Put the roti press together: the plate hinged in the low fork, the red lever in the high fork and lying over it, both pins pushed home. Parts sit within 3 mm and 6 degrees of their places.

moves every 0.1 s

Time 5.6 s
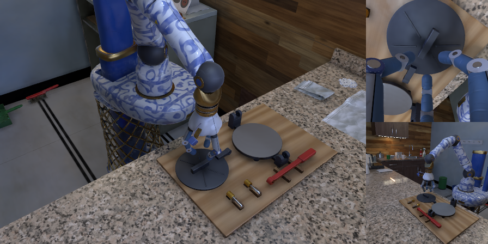C541 R514665409500600500441500581040t500472646i524514646m476514646e467565464

R501509498e495505492
R500508499500499500500e493506491
R500508499e494505492
R501508500e495504494
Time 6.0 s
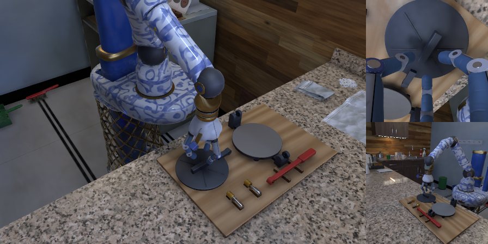C541 R514669408500600500440499580040t500472646i524514646m476514646e465567460

R500507500e495504495
R500505500e495504496
R500503500e495503497
hold
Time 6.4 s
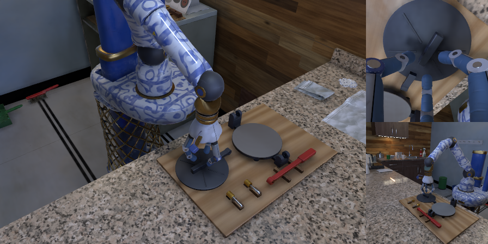C541 R514671408500600500440500580040t500472646i524514646m476514646e463569458

hold
R498509501e495504495
R496517502500500499500e491508491
R496520501500501499500e493508490
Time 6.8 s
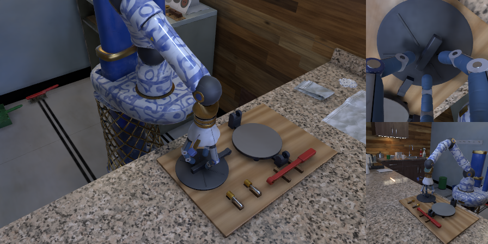C541 R513676409500600500440500580040t500472646i524514646m476514646e461570456

R498518501e497507492
R499515501
R500511500
R500510499t500502500i498499501m501499501
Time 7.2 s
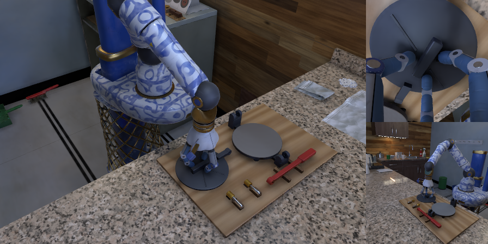C541 R513679409500600500441500581040t500472646i524514646m476514645e460572454

Rt500504500i497499501m502499501
R499510500
Rt500504500i497498501
Rt500504501
Rm503499501
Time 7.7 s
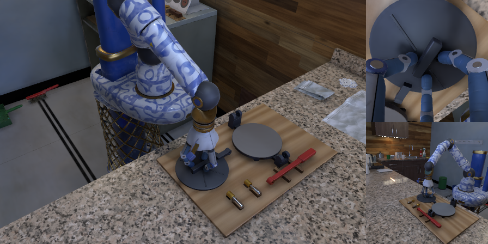C541 R513679409500600500441500581037t500475646i524513646m476513646e460572454

Rt500504500i496498501m498501501
Rt500505500
Rt500505500i497498501
Ri497498501
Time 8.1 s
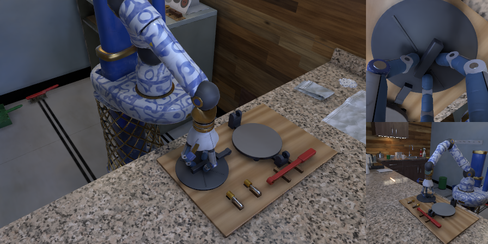C541 R513679409501600499441501580031t500478647i520512646m477514645e460572454

Rt500505500i497498501
Rt500505500
Ri497497501
Rt500501500
Ri497497501
Ri496498500
Ri496498500
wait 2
Rt500509496i489494495m510494497
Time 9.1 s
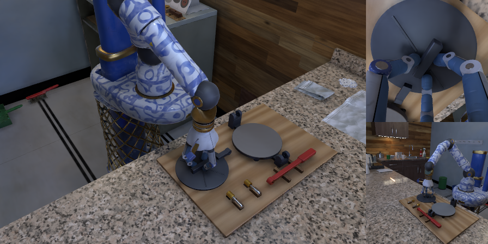C541 R513679409501600499440501580028t500480647i517509646m477513646e460572454

Rt500519490i477487486m522488489
R500510501t500526485i469483477m531482481
Ri472484479m523487484
Ri473484480m520488486
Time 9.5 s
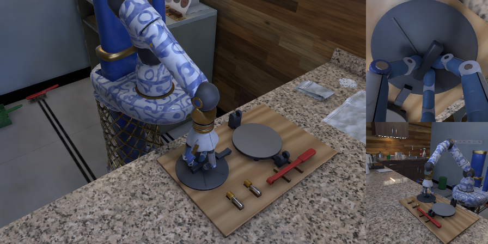C541 R513680408501600499441501580010t500484644i513508644m497508638e460572454

Rm508489493
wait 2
R500507503t500512495i486491492m503495498
R500506502t500500499i499500500m499500500
R500505502t500499500i501501500
R500503502t500498500i502501500m498501500
R500500502t500498500i502502500m497501500
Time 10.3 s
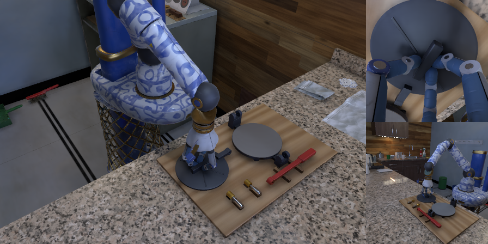C541 R513680408501600499441501580012t500482644i514507644m498509637e460572454

R500496502t500497501i503502501m497501501
R500489502t500493502i508506502m489503505
R500483501t500491502i509508502m485504507
R500481500t500493502i508506502m484504508
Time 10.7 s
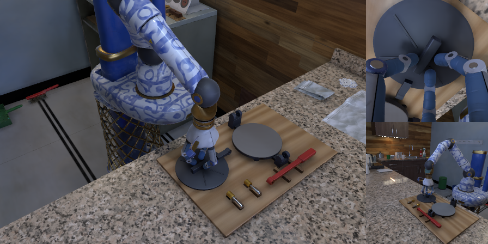C541 R513676409501600500441500581026t500475646i520512645m490511641e460571456

R500484500t500497501i504502501m488503505
R499488500m492501503
R500492500
R500496500m497500501
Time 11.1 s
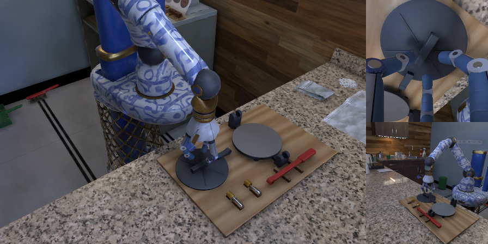C541 R513670409500600500441500581039t500472647i524514646m477513646e459569458

R500498500
hold
hold
hold
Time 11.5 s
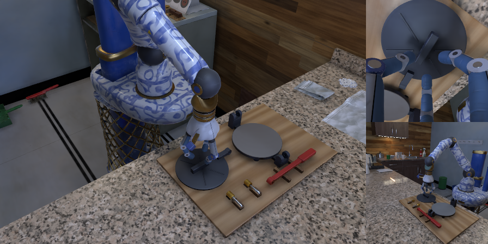C541 R513670409500600500441500581039t500472647i524514646m476513646e459569459

R500510500
R500520499
R501523499
R501520500
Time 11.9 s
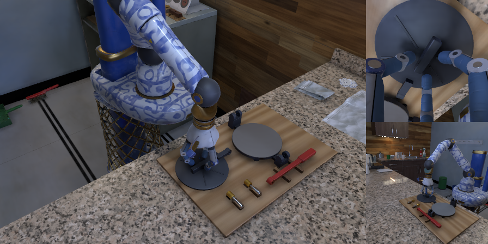C541 R513677409500600500441500581039t500472647i524514646m476513646e460571455

R500516501
R500512500
R499510500t500503500i498499500m502499500
Rt500505500i497498501m503499501
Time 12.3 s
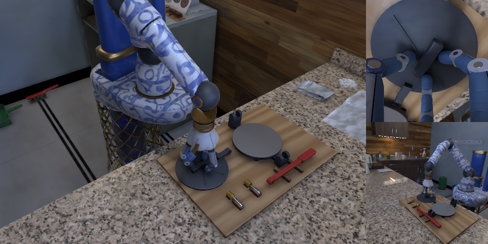C541 R513679409501600500441501581039t500472646i524514646m476514646e460572454

hold
hold
Rt500505500i497498501m502498501
Rt500505500i497498501m502498501
Rt500505500m503498501
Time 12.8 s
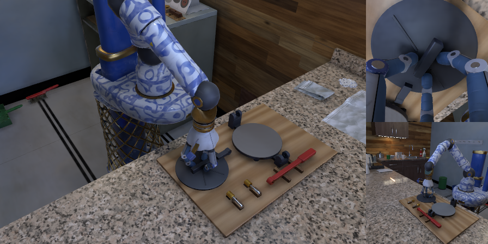C541 R513679409501600499441501581033t500476647i522512646m479512646e460572454

Rt500505500i497498501
Rt500505500i497498501m503498501
Rt500505500i497498501m503498501
Rt500505500i497498501
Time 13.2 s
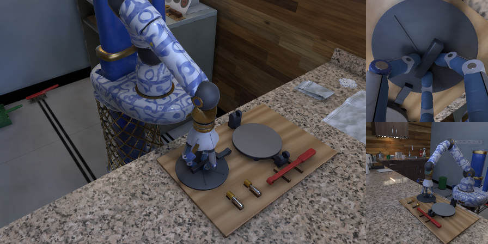C541 R513679409501600499441501581024t500481647i518511646m483510646e460572454

Rt500505500i497498501m503498501
Rt500500499i496498501m503498501
Rt500499499i496497500m503498500
Ri495497500m502499500
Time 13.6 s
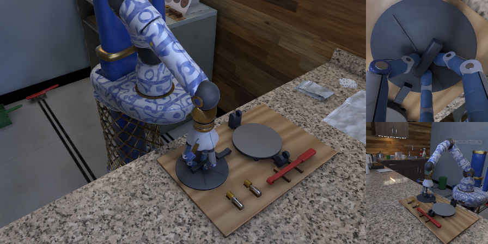C541 R513679409500600500441500580022t500480647i517509646m485507646e461572454

Rm500501500
Rt500500501
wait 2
Rt500499500m500502501
Rt500509496i488494494m511495495
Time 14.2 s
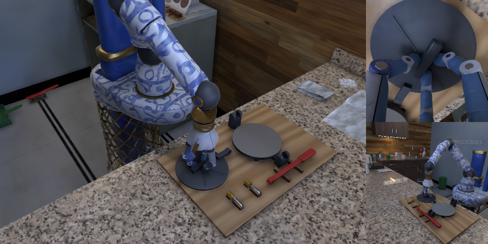C541 R513679409500600499441500580022t500480647i517509646m484508646e461572454

R500510500501500500500t500519490i477487485m523488486
Rt500527485i468483476m531484477
Rt500524487i471484479
Ri471484479m528484479
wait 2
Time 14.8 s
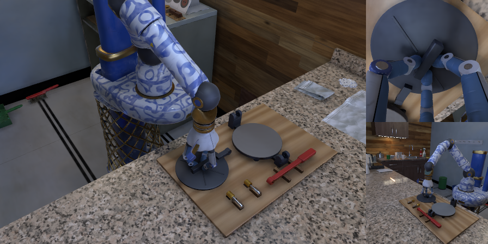C541 R513679408500600499440501580015t500483645i514507645m487507644e461572454

R500503501
R500499501
R500497501
R499495501
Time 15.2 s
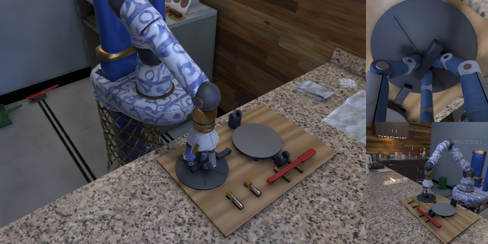C541 R513679409500600500441500580015t500483645i513507645m487507645e461572454

R499492500
R500489500
R500483500
R500475500
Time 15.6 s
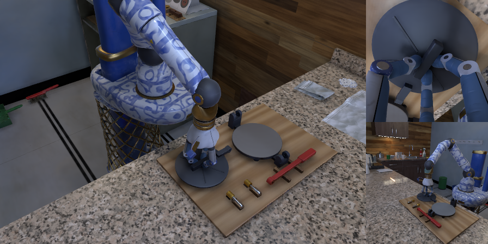C541 R513675409500600500441500580015t500483645i513507645m487507645e460571455

R500459501
R503451503499504499500e492489515
R514457509499515499500e500490513
R526470515500526499500e515490513
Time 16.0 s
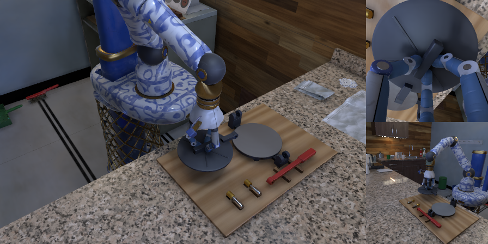C541 R516659411500600500453500588015t500483645i513507645m487507645e459566462

R536482519500534499500e526490512
R539491522499538499500e530491512
R538495522498539498500e530493511
R538496522498540498500e528495509
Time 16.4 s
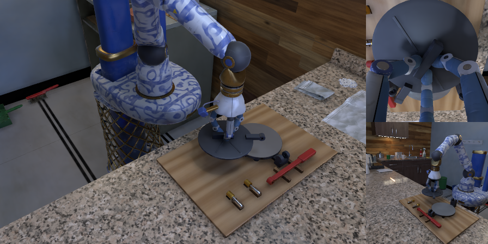C541 R533657420500600498506502600015t500483645i513507645m487507645e471563466

R538495522499540498500e527498507
R538495522499540499500
R539495522499540499500
R538496522499539499500
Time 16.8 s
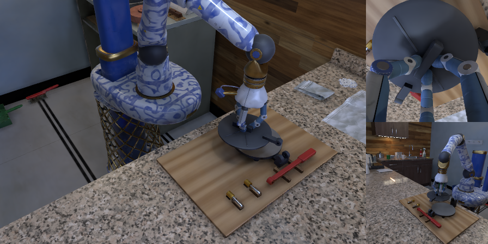C541 R549657429499600497560503580015t500483645i513507645m487507645e482563468

R537501521499533499500
R535506519499526499500
R524512513499515499500
R511514506
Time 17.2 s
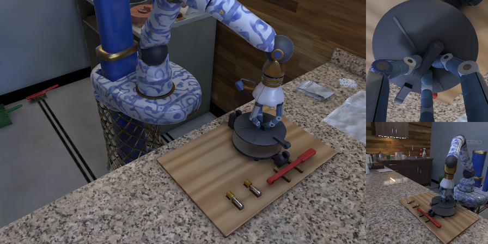C541 R561662435498600497582503558015t500483645i513508645m487507645e493566467

R502511503
R499506501
R499501500
R499498500
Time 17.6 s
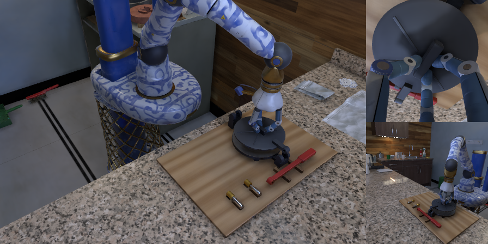C541 R562666436499600497582503558015t500483645i513508645m487507645e494567466

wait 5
R499495501
hold
hold
hold
R499496501501500501500
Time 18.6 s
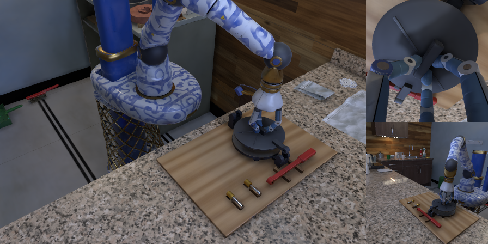C541 R561667436499600497582503558015t500483645i513508645m487507645e494567466

R498497501502499501500
R499499501
R499500501
R499501501
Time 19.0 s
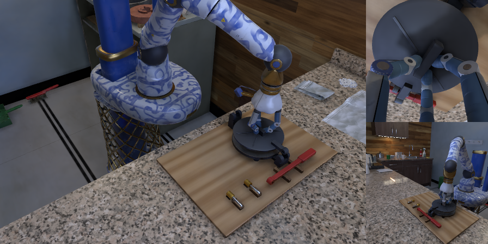C541 R561668436498600499581503559015t500483645i513508645m487507645e494568465

R499501500
R500502500
R500503501
R500504501
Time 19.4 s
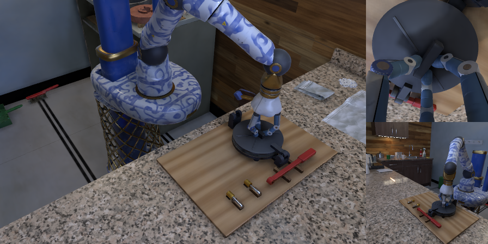C541 R561671436498600499581503558015t500483645i513508645m487507645e495569464

R499504501
R499503500
R499502500
hold
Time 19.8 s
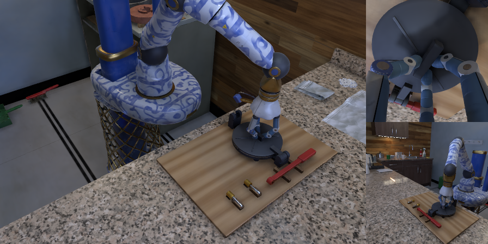C541 R561674436498600499581503558015t500483645i513507645m487507645e496570463

R499499500
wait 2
R500502500t500512494i485491491m516492491
Rt500501500i499500500m501500500
Rt500499500i501501500m499501500
R499501500t500499500i502501500m498501500
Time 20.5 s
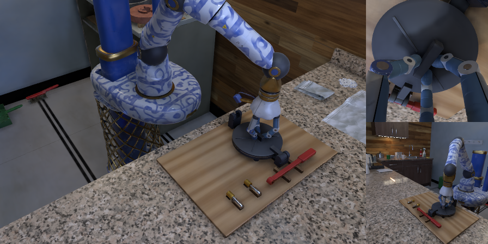C541 R561674436498600498581503558017t500481646i514508645m486507645e496570463

Rt500498499i502502500m498501500
R499499500t500501499i500500501m500500501
R500491501t500497500i504502501m496502501
R501482500500501500500i505502500
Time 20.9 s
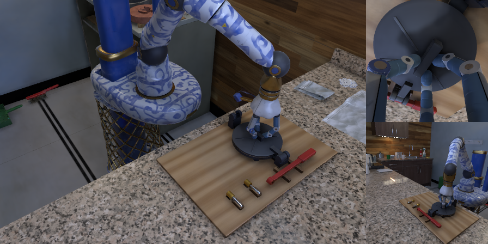C541 R561672436498600498581503558022t500480645i516509646m484509646e496570463

R506473494500508499500m496502499
R512470487500518499500i503502500
R518479481499531499500t500499500m498502500
R522491478498540498500t500499501i502501501
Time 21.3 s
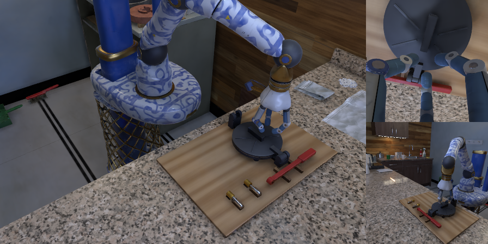C541 R567662430498600498596502529028t500478646i519511646m481511646e498569465

R525498476497545498500t500498501m499501501
R525500476496546499500i501501501
R525501476496546499500
R525502476496545499500
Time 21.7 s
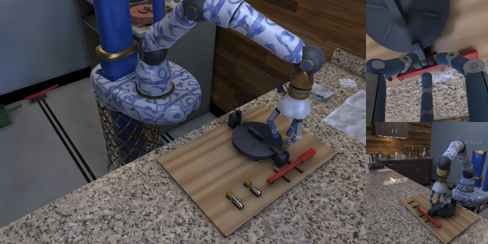C541 R577662420496600495593501463031t500476647i520512647m480512646e509577463

R524506475496545500500
R523511477497542501500
R518513482498530501500
R513513487498517500500
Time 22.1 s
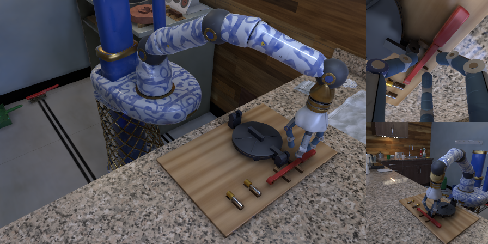C541 R586666411491599495562501422031t500476647i520512647m480512646e523592460

R508510492
R504507495499502499500
R502503497
R501501499
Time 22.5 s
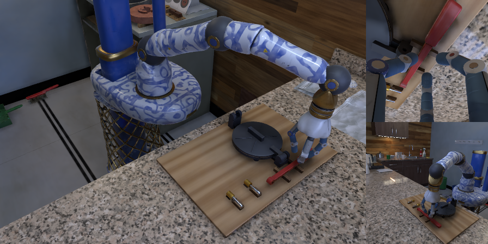C541 R588669409492599494559500419031t500476647i520512647m480512646e525597458

hold
hold
R500500500
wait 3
R500509499
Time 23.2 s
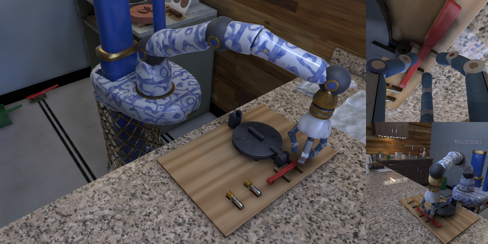C541 R588669409492599494559500420031t500476647i520512647m480512646e525597458

R500518498
R500520499
R501515500
R500510500
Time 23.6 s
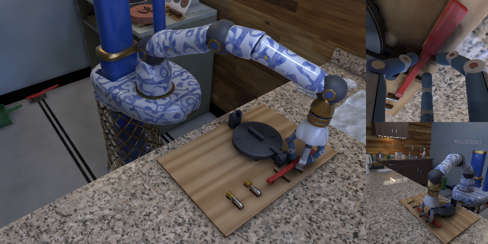C541 R588676409492599494559500420031t500476647i520512647m480512646e526599457

R500508500
hold
R500502500
hold
hold
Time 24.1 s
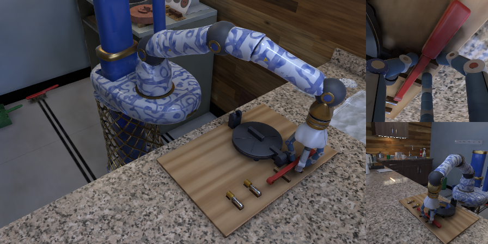C541 R588678409492599494559500420031t500477646i520512647m480512646e526600457

R500500499502499498500t500501500i497498499m502499499
R500499499503499496500t500506498i492495497m508496497
Rt500514494i482490491m518490491
Rt500522489i474485483m526485483
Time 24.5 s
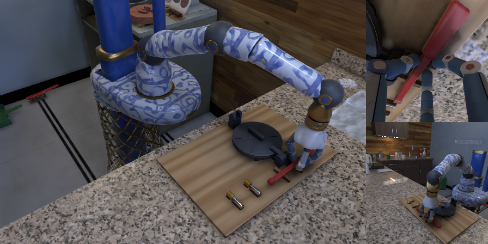C541 R588678409495600497560500420013t500481645i510508642m490507642e525599456

R500499500500500499500t500523487i475484481m525486482
Rt500523487i482487486m518487486
Rm517487487
hold
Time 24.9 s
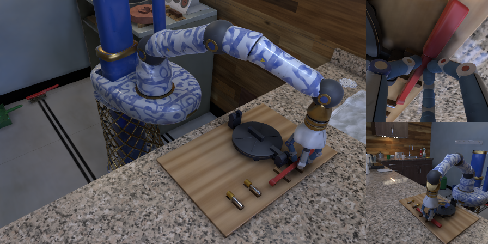C541 R588678409496600497560500420007t500483644i505506641m495507640e524599456

Rt500522488
hold
Rt500517492i487490490m513489490
R501501499t500506498i495496497m505496497
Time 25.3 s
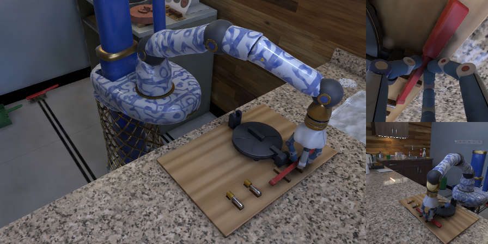C541 R588678409496600497560500420007t500483644i505507641m495507641e524598456

Rt500499500i501500500m499500500
Rt500499500
Rt500498499i502501500m498501500
Rm499501500
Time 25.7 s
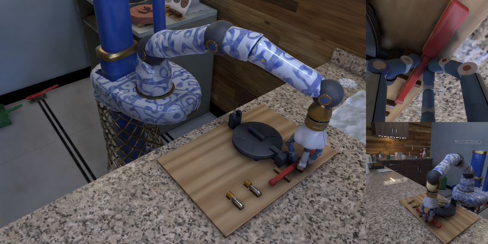C541 R588678409496600497560500420012t500479645i508507641m492508641e524599456

Ri501501500
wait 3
R500500499
hold
hold
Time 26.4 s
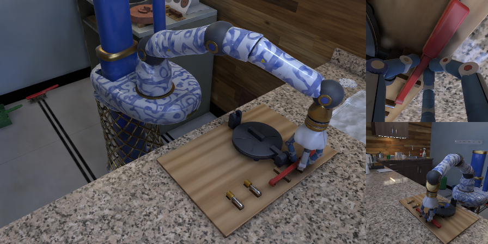C541 R588678408496600497560500420013t500479644i508508641m492508641e525599456

R500501500501500501500
R500502500502501502500
hold
R500501500501500500500
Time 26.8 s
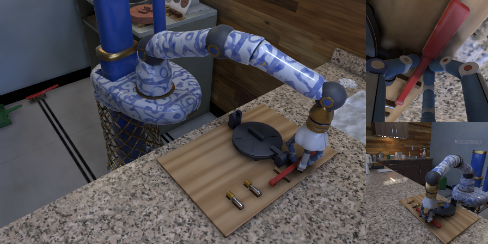C541 R588679408494600498559502420013t500479644i508508641m492508641e526602455

hold
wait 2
Rm500500499
R501501499
hold
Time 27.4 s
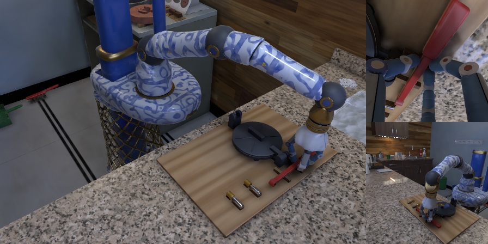C541 R588679408495600499560502420013t500479644i508508641m492508641e526602455

hold
hold
R501499499t500495501i508504502m492503503
R501498499t500492502i512505504m488504505
R501497499t500491502i512505504m487504505
